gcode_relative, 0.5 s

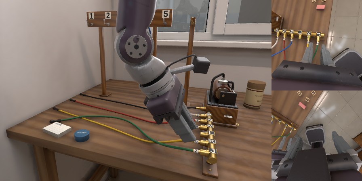R 484 -101 247, 0 0 -100, 0 -100 0, 94. L 424 99 102, 53 -19 -83, -71 -63 -31, 25. Camera 149 -150 307, 46 83 -30, 87 -49 1

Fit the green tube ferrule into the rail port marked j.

T1 G91 G1 X0.0 Y0.1 Z0.0
T2 G91 G1 X-9.9 Y4.3 Z31.8
